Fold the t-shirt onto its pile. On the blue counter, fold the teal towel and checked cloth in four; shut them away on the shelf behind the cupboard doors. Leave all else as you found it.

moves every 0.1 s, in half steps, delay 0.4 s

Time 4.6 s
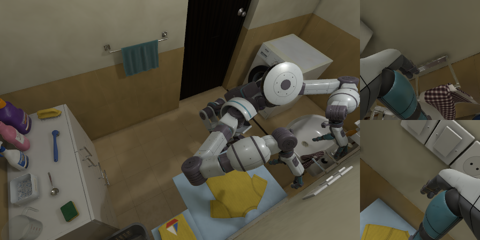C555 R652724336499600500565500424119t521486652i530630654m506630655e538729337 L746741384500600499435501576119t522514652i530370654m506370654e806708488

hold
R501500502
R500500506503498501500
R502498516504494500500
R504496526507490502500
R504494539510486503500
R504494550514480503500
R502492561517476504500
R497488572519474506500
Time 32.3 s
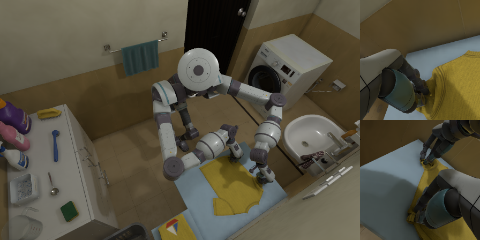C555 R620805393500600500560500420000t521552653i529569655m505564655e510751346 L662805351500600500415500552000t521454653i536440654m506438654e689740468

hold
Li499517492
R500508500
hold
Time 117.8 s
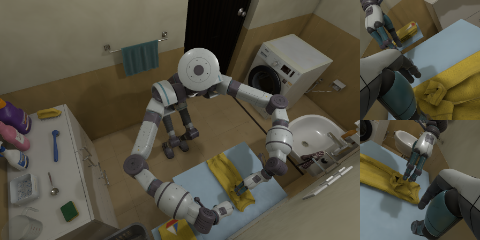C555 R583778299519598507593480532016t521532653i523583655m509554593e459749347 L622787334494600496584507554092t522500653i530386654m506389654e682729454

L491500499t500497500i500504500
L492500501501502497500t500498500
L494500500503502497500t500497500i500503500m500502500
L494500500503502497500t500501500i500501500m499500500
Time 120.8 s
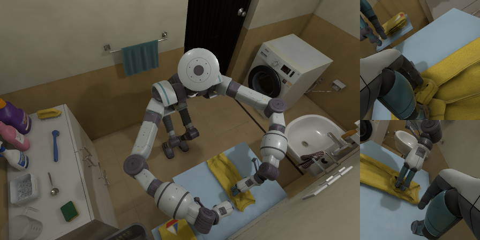C555 R583778299519598507592480532016t521532653i523583655m509554593e459748347 L618800335500600501586500552049t521477653i530408655m506408654e679733449

Lt500495500i500505500m500505500
Lt500495500i500505500m500505500
Lt500495500i500505500m500505500
Lt500495500i500505500m500505500
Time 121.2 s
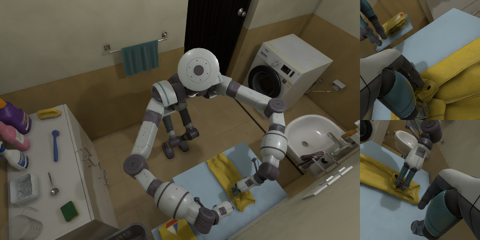C555 R583778299519598507592480532016t521532653i523583655m509554593e459748347 L618800335500600501586500552038t522472654i530414655m506414654e679733449

Lt500495500i500505500m500505500
Lt500495500i500505500m500505500
Lt500494500i500505500m500505500
Lt500494500i500506500m500505500
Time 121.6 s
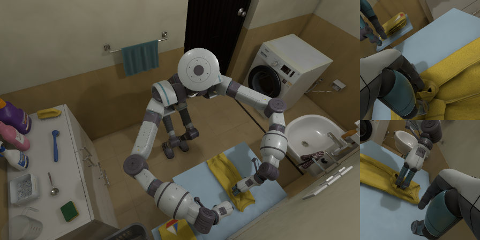C555 R583778299519598507592480532016t521532653i523583655m509554593e459748347 L618800335500600501586500552026t522466654i530420655m506420654e679733449

Lt500494500i500506500m500505500
Lt499494500i500506500m500505500
Lt499494500i500506500m500505500
Lt500494500i500506500m500505500
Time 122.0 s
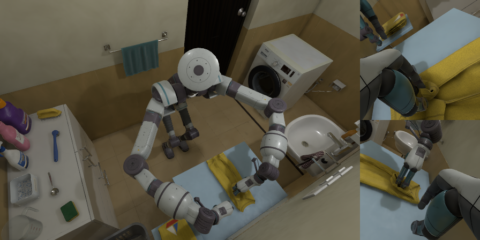C555 R583778299519598507592480532016t521532653i523583655m509554593e459748347 L618800335500600501586500552014t522461654i530426655m506426655e679733449

Lt500494499i500507499m500505500
Lt500492499m500506499
Lt500495498m500501499
Lt501484495i499512496m500503498
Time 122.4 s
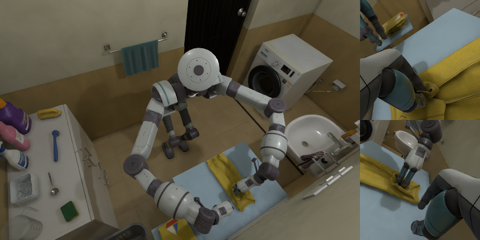C555 R583778299519598507592480532016t521532653i523583655m509554593e459748347 L618800335500600501586500552001t521454654i530432655m506432655e679733449

Lt503475491i499519493m500506497
Lt504467487i498524490m501509496
Li498523490
hold
